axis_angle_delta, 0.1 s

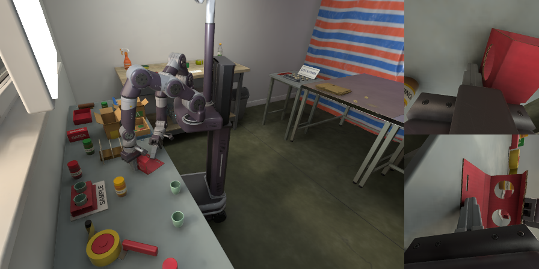R 306 219 16, 30 81 -50, 17 47 87, 0. L 403 306 24, 0 0 -100, -73 -68 0, 0. Base. Camera 237 1204 775, -18 -83 -53, -98 20 2

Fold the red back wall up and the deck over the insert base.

right position: -0.1 -0.1 -1.1; rotation: -0.92 0.39 0.01 1.9; gripper: 0.5
left position: -0.8 -0.6 0.5; rotation: -0.69 -0.52 0.51 0.1
